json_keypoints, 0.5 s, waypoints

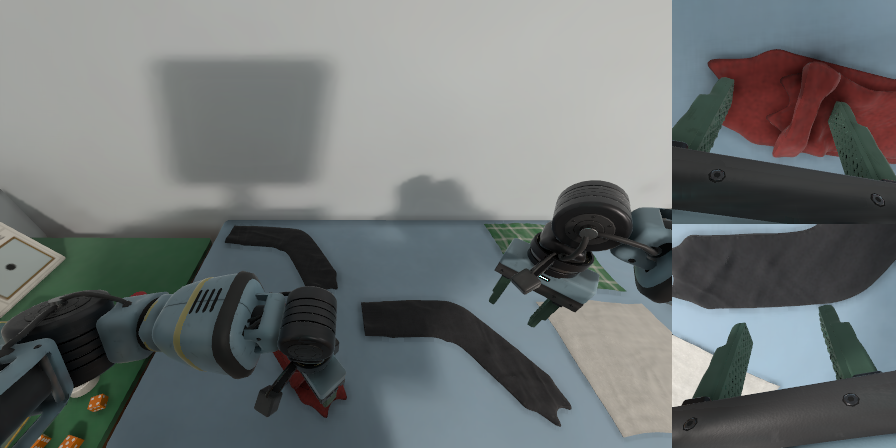R 444 -318 932, 0 0 -100, 70 72 0, 54. L 367 42 823, 4 4 -100, 76 64 5, 76. Base. Head 0 40. Camera 192 0 1337, 77 0 -64, 0 -100 0
{"right": {"points": [444.2, -318.5, 1051.5, 418.2, -344.4, 931.5, 469.5, -291.6, 931.6]}, "left": {"points": [362.7, 37.7, 942.8, 403.5, 73.2, 825.4, 330.3, 11.4, 820.4]}, "base": [0.0, 0.0, 0.000], "head": [0.001, 0.698]}

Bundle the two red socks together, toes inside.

{"left": {"points": [363.1, 37.6, 936.0, 403.8, 73.1, 818.6, 330.7, 11.4, 813.7]}, "base": [0.0, 0.1, 0.000]}
